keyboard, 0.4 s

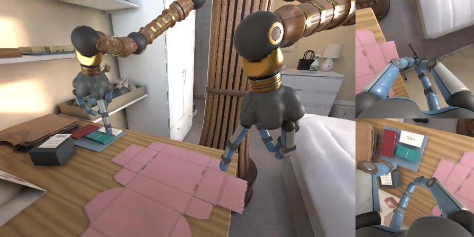R -336 257 628, -23 93 30, 57 37 -73, 195, tips 0 -75 179, 10 0 179, 0 140 160, -10 0 179. L 251 255 352, 37 93 5, 92 -37 12, 130, tips 0 9 179, 13 0 181, 0 -140 161, -13 0 181. Base. Camera 1235, 0 42 91, 100 1 0

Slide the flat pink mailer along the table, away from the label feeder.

R> f34 L> f34
